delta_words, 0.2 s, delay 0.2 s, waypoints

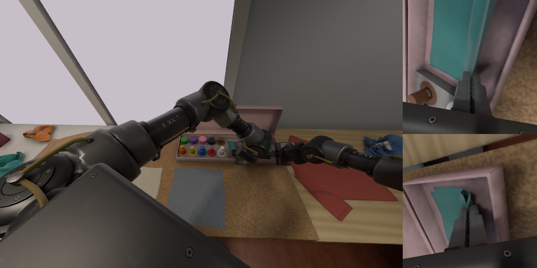R 397 625 428, 1 84 54, -2 54 -84, 2. L 193 625 432, 1 84 54, -2 54 -84, 2. Base. Head 30 47. Camera 1460, 0 73 68, 100 0 0

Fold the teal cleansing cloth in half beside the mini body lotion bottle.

R down 1 near 2 close 2 L down 1 near 1 tipnear 1 open 2 B500500500 E500501
